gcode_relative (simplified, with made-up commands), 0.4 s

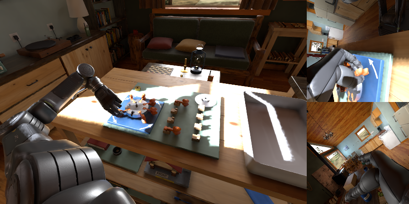R 362 -352 601, 100 3 -9, 5 -97 23, 96, tips 15 -12 123, 21 106 124, 4 106 125, -13 107 122, -28 104 102. L 270 567 60, 47 -14 -87, 23 97 -3, 13, tips 15 -31 124, 24 -58 126, 7 -60 126, -10 -43 56, -22 -42 51. Base. Head 49 38. Camera 73 67 534, 49 59 -64, 75 -66 -4

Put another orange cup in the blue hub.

T2 G91 G1 X15.4 Y-30.9 Z41.6 A0.3 B-0.4 C-5.8 S33.9
T2 M100 (thumb) -0.2 7.5 -0.1
T2 M100 (index) 0.0 -11.2 -0.1
T2 M100 (middle) 0.0 -10.2 -0.1
T2 M100 (ring) 0.1 2.5 7.7
T2 M100 (little) 0.7 2.5 6.2
